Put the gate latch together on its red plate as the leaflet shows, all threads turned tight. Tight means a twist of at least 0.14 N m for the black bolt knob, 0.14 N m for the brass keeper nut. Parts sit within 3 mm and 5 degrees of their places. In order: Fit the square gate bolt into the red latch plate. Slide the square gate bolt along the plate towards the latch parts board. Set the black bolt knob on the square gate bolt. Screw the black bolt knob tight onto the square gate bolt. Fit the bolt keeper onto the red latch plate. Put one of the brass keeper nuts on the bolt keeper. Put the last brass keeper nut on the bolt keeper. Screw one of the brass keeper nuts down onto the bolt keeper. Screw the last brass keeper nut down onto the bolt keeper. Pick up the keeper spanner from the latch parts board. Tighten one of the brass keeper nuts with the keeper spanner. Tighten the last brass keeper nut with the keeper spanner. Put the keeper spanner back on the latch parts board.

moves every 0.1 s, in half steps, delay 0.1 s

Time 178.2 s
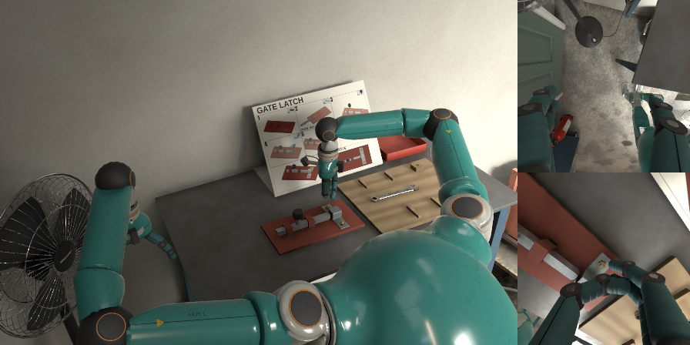C534 R535721543500600500535500594000t500520615i512515647m488515647e609660533 L421684437500600501586500551126t500575645i512426647m488426647e429652367

R499502494499456502500t500501500
R499506490497416501500e500504500
R503508488498398499500t500500501e504504501
R507506490500394500500t500500502e507504500
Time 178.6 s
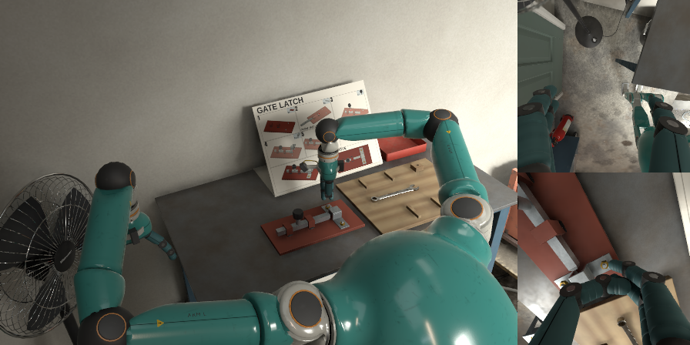C534 R535722541501600500485500599000t500521615i512515647m488515647e609661533 L420684437500600501586500551126t500575645i512426647m488426647e429653367

R510504492499394502500
R515508495497394501500t500500503
R513506502499394502500
R509508508499400502500t500500503
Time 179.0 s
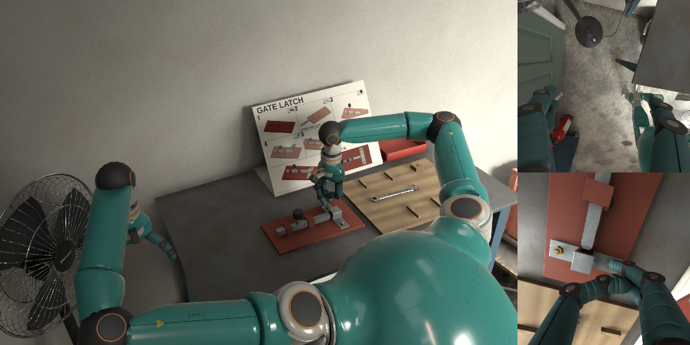C534 R538723540500600500419500558000t500521617i512515647m488515647e612663533 L421684437500600501586500551126t500575645i512426647m488426647e429653367

R503516507500438500500t500499504e502506501
R502524501500484500500t500499504
R497518493500544500500
R495512489499592497500t500500499
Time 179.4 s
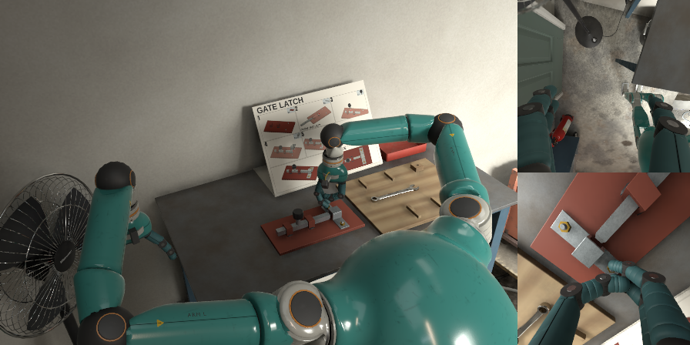C534 R538725541499600500408499540000t500521619i512514646m488515647e613664533 L421683437500600501586500551126t500575645i512426647m488426647e429652367

R492510487499612497500e489492502
R488510490499616497500i500504503
R486510493501618498500i500506504
R485508497501618498500
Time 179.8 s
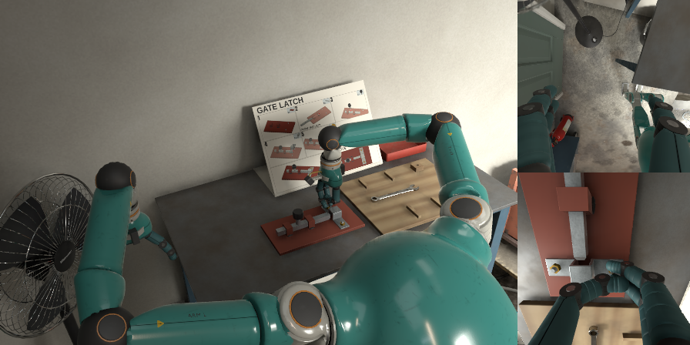C534 R536726538500600500476500597000t500519619i512511645m488516647e610663533 L421684437500600501586500551126t500575645i512426647m488426647e429653367

R483508501500618500500t500501496i500509505m500498499e482496502
R485506505498612499500i500512505m500496499e482492502
R489496502498572499500t500501496i500510503m500495499e489490498
R498484503m500492498
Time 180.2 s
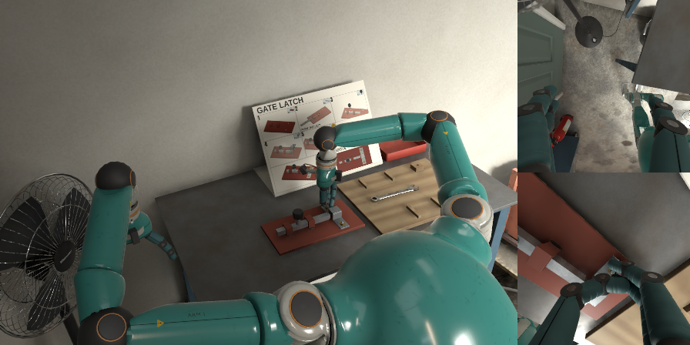C534 R533726539500600500546500589000t500520616i512518649m488517647e607661533 L421684437500600501586500551126t500575645i512426647m488426647e429652367

R507474514i500504500m500491498
R512472525i500495498
R511484519t500501500i500493497m500500501
Ri500493498m500502501
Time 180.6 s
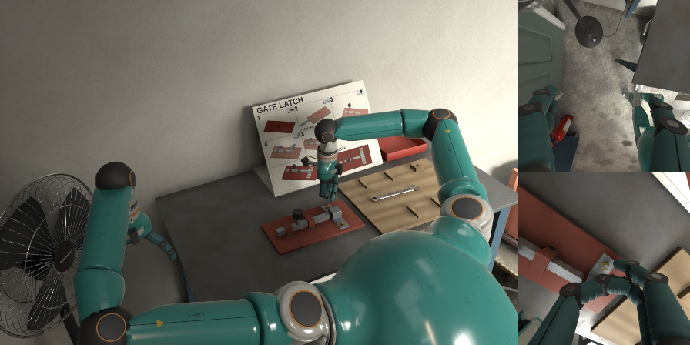C534 R535721542500600500548500588000t500520615i512519648m488512646e609660533 L421683437500600501586500551126t500575645i512426647m488426647e429652367

Rt500501501m500503500
Rt500501501
R500500500500494500500t500500502
R498502496500454500500t500500503
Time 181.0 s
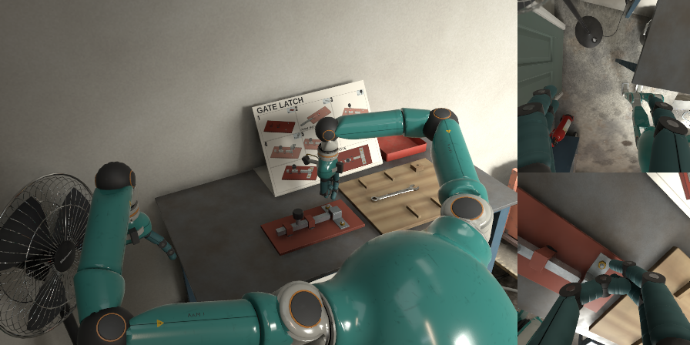C534 R535721542500600500547500588000t500521616i512516647m488515647e609660533 L421684437500600501586500551126t500575645i512426647m488426647e429652367

R497504493500412500500
R499504490499394502500t500499503e504506501
R504506491499388502500t500499504e507504500
R507504493499388502500e509508501
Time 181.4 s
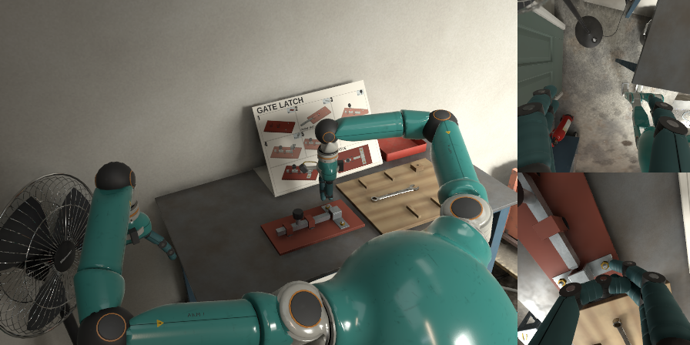C534 R535722541500600500475500597000t500521618i512516647m488515647e609661533 L420684437500600501586500551126t500575645i512426647m488426647e429653367

R511504495499388502500t500501500e513512502
R513504499499388502500t500500498e514506500
R515506503500388500500t500500499m500499500
R512504508500388500500t500500499
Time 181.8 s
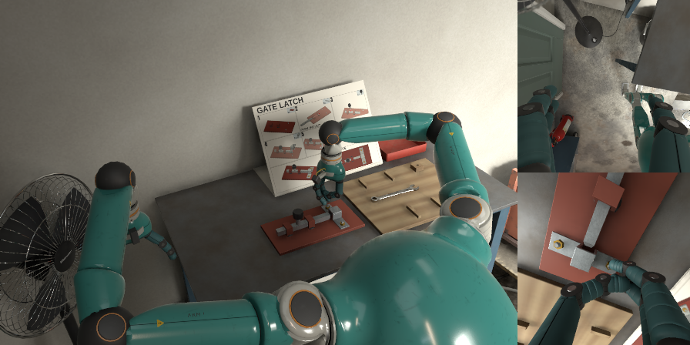C534 R537723540500600500412500547000t500520619i512516647m488516647e612663533 L421683437500600501586500551126t500575645i512426647m488426647e429652367

R507504512498388499500t500501496
R500504514498388499500e499506502
R498508513499394502500e494504501
R497514508499434502500e499508502
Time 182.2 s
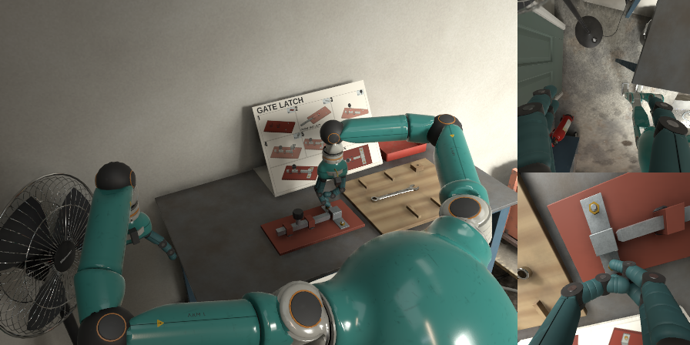C534 R538724543500600500405500468000t500520616i512516647m488515647e612665533 L420684437500600501586500551126t500575645i512426647m488426647e429653367

R499520502500482500500
R502518494501540498500
R504512491501584498500
R503510488501604498500t500501500
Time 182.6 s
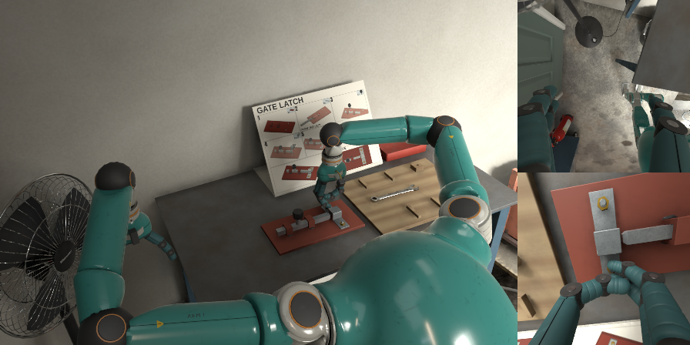C534 R538726542499600500401499487000t500520615i512512645m488515647e613666533 L420684437500600501586500551126t500575645i512426647m488426647e429653367

R502508487501608498500t500500501i500505503e498492499
R497508486499608497500i500508504e496490499
R493508486498610499500t500500502i500510505e493494500
R492508487501610498500i500511505e487498501
